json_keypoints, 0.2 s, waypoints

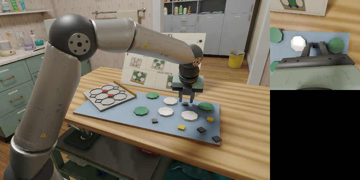R 544 -307 41, 35 8 -93, 19 -98 -1, 32. Camera -94 -420 411, 78 43 -45, 46 -89 -7
{"arm": {"points": [501.7, -316.2, 152.4, 539.1, -281.5, 40.7, 549.1, -332.8, 40.4]}}

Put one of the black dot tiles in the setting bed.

{"arm": {"points": [501.7, -316.4, 144.8, 539.0, -281.8, 33.1, 549.1, -333.0, 32.7]}}
